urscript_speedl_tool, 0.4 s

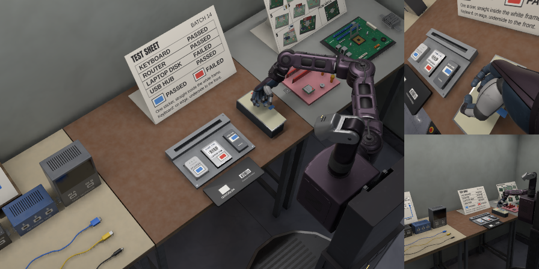R 193 1526 1181, -3 57 -82, -77 51 38, 9, tips 15 24 91, 14 55 92, 6 36 63, -8 34 55, -18 33 49. Base. Camera 2430, -2 82 57, 100 2 0

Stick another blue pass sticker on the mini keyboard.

speedl(in_tool([-0.064, -0.029, -0.059, -0.07, 0.66, 1.16]), a=5)
rq_move(226)
set_thumb([0.000, 0.000, 0.000])
set_index([0.000, 0.000, 0.000])
set_middle([0.000, 0.000, 0.000])
set_ring([0.000, 0.000, 0.000])
set_little([0.000, 0.000, 0.000])
set_base([0.000, 0.000, 0.000])
